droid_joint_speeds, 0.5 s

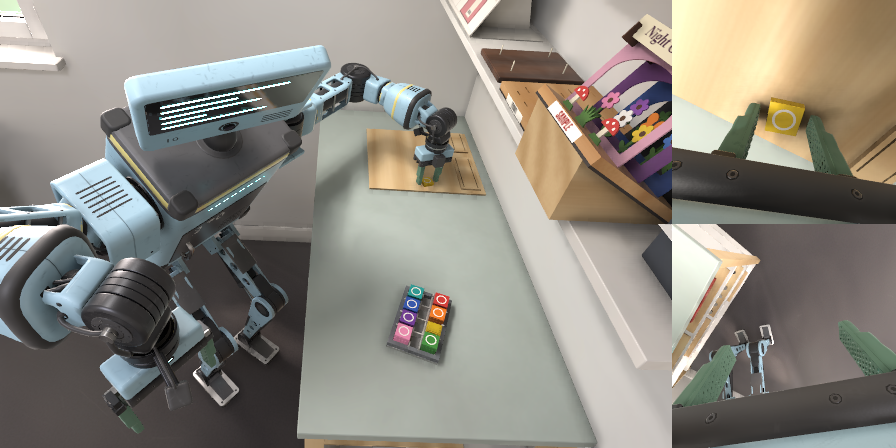R joints 12 130 34 98 128 -90 28, 466 -372 270, 0 0 -100, 0 -100 0, 110. L joints 113 98 -85 99 -89 85 -32, 373 607 26, 1 0 -100, 55 84 0, 50. Torso joints 320. Base. Camera 782 -451 856, -42 58 -70, 78 63 5

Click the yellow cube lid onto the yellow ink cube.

[0.00, 0.00, 0.00, 0.00, 0.00, 0.00, 0.00, 0.00, -0.01, 0.00, -0.01, 0.00, 0.00, -0.01, 0.00, 0.89, 0.000, 0.000, 0.000, 0.000]
